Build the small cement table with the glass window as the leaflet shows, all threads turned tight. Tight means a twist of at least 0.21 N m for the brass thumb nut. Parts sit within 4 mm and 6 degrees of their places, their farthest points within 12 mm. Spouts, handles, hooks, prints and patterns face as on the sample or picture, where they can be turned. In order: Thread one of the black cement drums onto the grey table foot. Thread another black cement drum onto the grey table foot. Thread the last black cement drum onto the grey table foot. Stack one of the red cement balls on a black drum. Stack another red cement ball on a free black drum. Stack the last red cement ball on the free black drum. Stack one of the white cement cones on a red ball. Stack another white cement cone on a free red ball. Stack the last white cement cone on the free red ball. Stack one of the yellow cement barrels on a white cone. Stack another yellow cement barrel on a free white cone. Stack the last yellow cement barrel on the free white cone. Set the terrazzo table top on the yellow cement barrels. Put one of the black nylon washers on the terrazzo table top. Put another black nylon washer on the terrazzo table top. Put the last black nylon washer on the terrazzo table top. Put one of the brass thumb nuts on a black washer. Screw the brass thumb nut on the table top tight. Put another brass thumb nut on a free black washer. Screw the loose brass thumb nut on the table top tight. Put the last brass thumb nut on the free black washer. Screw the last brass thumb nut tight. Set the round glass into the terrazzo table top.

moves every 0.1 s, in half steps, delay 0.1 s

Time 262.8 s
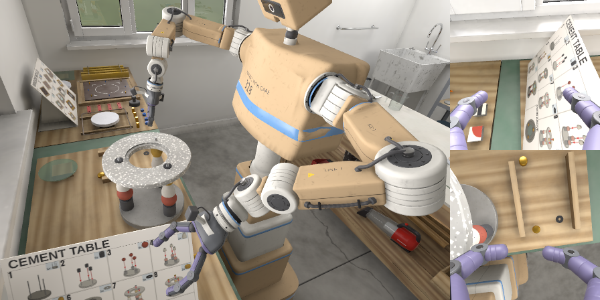C536 R434649495480598496482501598039t500472630i500528630e457561546 L482634327426558467460500591098t500558646i500443646e581565328

R473556565501540502500
R476564558501538502500
R477572552500540500500
R480580547500540500500
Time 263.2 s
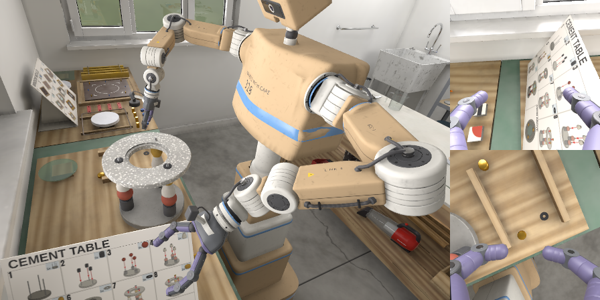C536 R428663507480598502512500599039t500472630i500528630e457569550 L482634327426558467460500591098t500558646i500443646e581565328

R482586543500538503500
R485592541500540503500
R486592535500540503500
R488592531501538502500
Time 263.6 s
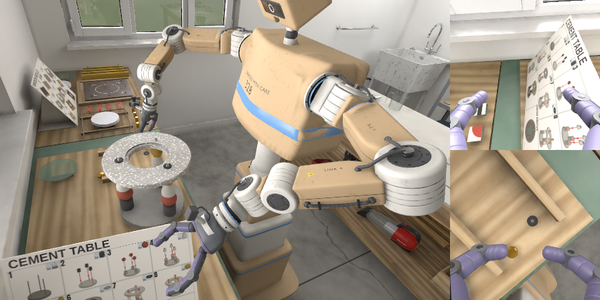C536 R425683516481598508540500591039t500472630i500528630e457581548 L482634327426558467459500591098t500558646i500443646e581565328

R490580527500534503500
R494560519500526503500
R497536510500516503500
R500516503
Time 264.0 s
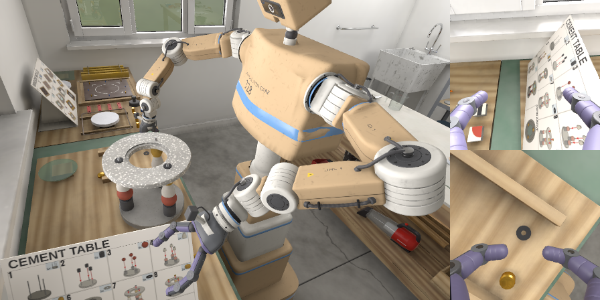C536 R423697520482598513558500581039t500472630i500528630e458590544 L482634327426558467459500591098t500558646i500443646e581565328

R501502502
R503498500
hold
hold
hold
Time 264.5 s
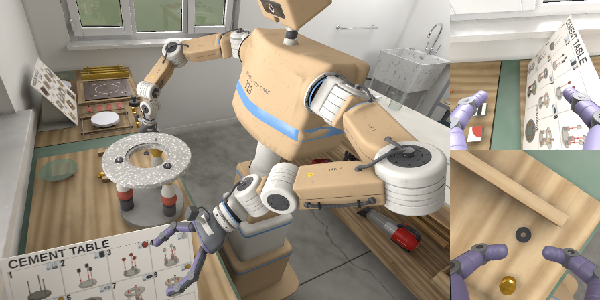C536 R423698520482598512558500582039t500472630i500528630e458591544 L482634327426558467459500591098t500558646i500443646e581565328

hold
R502496499
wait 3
R500510503
R496526505
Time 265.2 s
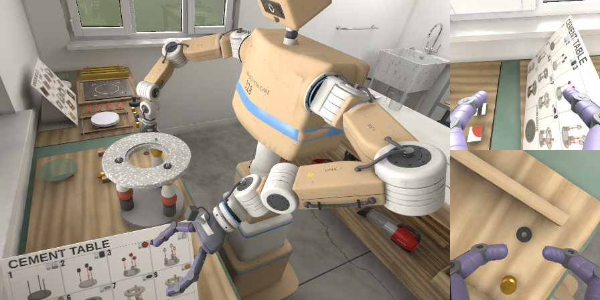C536 R422698520482598512558500582039t500472630i500528630e458592543 L482634327426558467459500591098t500558646i500443646e581565328

R494540505
R494548505
R498544504
R501534504
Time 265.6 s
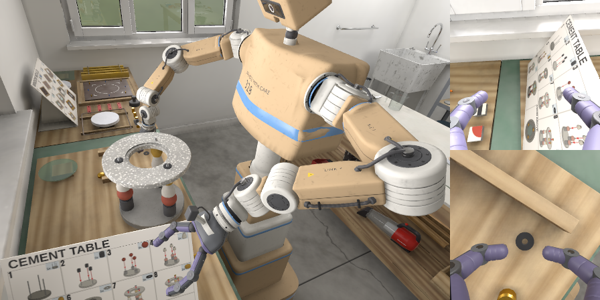C536 R421708520482598513558500582039t500472630i500528630e460599538 L482634327426558467459500591098t500558646i500443646e581565328

R501522502
R503514500
R501506502
hold
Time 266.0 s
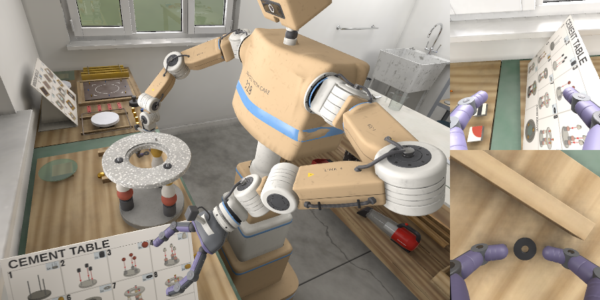C536 R421712520482598513558500582039t500472630i500528630e461601536 L482634327426558467459500591098t500558646i500443646e581565328

hold
hold
Rt500504500i500496501
hold
hold
